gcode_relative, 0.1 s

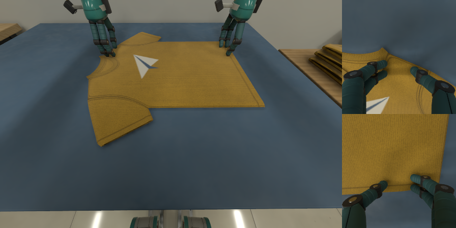R 635 -212 19, 0 1 -100, 100 0 0, 45, tips 0 -32 145, 12 31 146, -12 31 147. L 629 223 18, -1 0 -100, 100 1 -1, 45, tips 0 31 146, 12 -31 147, -12 -31 147. Base. Head 0 55. Camera 180 0 227, 57 0 -82, 0 -100 0

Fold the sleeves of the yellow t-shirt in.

T1 G91 G1 X0.1 Y0.0 Z-1.8 A0.0 B0.0 C0.0 S45.6
T2 G91 G1 X0.0 Y0.0 Z0.0 A0.0 B0.0 C0.0 S47.2
